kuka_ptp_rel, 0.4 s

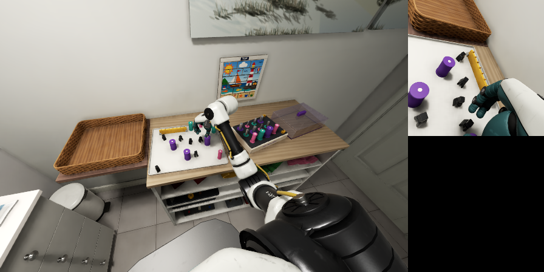R joints 24 21 107 36 -94 -15, 518 -281 124, 0 -1 -100, 89 45 0, 31, tips 15 24 124, 24 69 125, 6 70 125, -10 40 66, -21 40 59. Torso joints 398. Base. Head -29 46. Camera 68 -43 640, 60 -33 -73, -48 -88 0

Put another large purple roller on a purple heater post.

PTP_REL {A1 -2.50, A2 -16.57, A3 4.51, A4 -15.46, A5 -4.57, A6 -4.31}
GRIP(30.8)
